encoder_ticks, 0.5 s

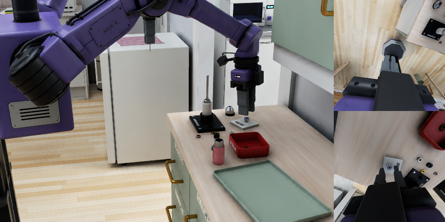R joints 127 -11 12 64 12 -71 95, 617 -103 48, 4 -5 -100, -82 -57 0, 27. L joints 152 41 53 114 -15 -101 87, 403 157 217, 0 0 -100, 0 -100 0, 5. Torso joints 776. Base. Camera 90 -1077 467, 26 89 -36, 96 -29 -2
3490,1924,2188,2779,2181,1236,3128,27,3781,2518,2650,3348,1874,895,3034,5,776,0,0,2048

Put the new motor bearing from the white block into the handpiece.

3474,1923,2184,2782,2172,1258,3115,23,3781,2518,2650,3347,1874,895,3034,0,776,0,0,2048
